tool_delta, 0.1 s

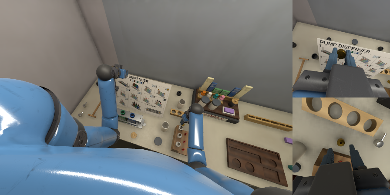R 294 822 286, 0 100 0, 97 0 22, 44. L -141 530 514, 20 70 68, 96 0 -27, 23. Base. Head 18 58. Camera 1688, 0 85 52, 100 0 0

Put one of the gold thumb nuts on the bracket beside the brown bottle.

R502499516 L500500500500500500491 B500500500
